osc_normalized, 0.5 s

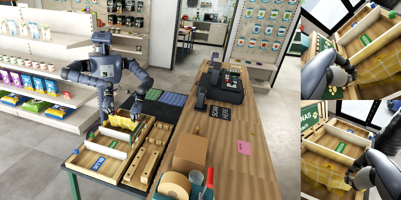R 623 -37 136, 23 29 -93, 78 -63 0, 0, tips 15 34 125, 19 47 124, 6 45 63, -10 43 56, -22 42 51. L 726 95 136, 1 1 -100, -78 62 0, 0, tips 14 -39 125, 23 -50 125, 8 -50 126, -10 -43 56, -22 -42 51. Base. Camera 1810 -199 929, -82 31 -49, 33 94 5

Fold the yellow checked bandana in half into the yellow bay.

[-0.010, 0.010, -0.013, 0.000, 0.000, 0.000, 0.99, 0.000, 0.000, 0.000, 0.000, 0.000, 0.000, 0.000, 0.000, 0.000, 0.000, 0.000, 0.000, 0.000, 0.000, 0.000, -0.015, 0.010, -0.014, 0.000, 0.000, 0.000, 1.00, 0.000, 0.000, 0.000, 0.000, 0.000, 0.000, 0.000, 0.000, 0.000, 0.000, 0.000, 0.000, 0.000, 0.000, 0.000, 0.000, 0.000, 0.000]
